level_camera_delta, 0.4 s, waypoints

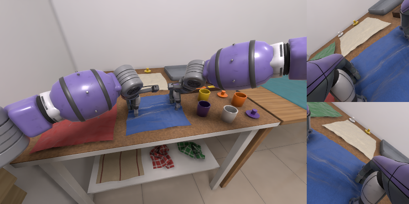R 99 350 473, 0 100 1, -20 -1 98, 36, tips 14 20 124, 21 71 125, 4 70 125, -12 71 122. L -79 350 429, 0 100 0, 20 0 -98, 38, tips 15 -19 125, 21 -75 126, 4 -71 125, -12 -70 122. Base. Head -12 35. Camera 365, 0 58 82, 100 0 0

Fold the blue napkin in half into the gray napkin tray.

R501505501500500500480t501501500i500495501m500492500r500491500 L500505500499500500479t500491500i500501500m500508501r500508500
